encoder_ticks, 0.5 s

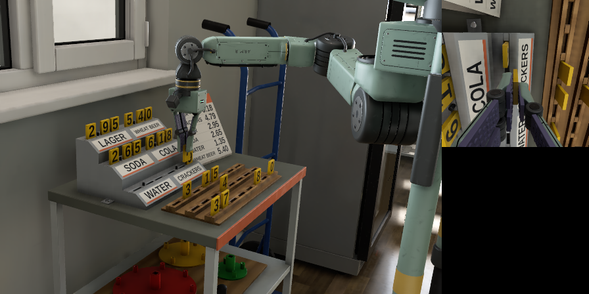R joints 53 101 -90 98 -78 89 -56, 746 -35 97, -1 0 -100, -99 -17 1, 5. Torso joints 617. Base. Camera -98 968 485, 57 -77 -28, -80 -60 5
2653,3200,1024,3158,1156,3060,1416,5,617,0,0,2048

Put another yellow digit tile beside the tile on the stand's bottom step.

2633,3191,1013,3131,1142,3049,1407,0,617,0,0,2048
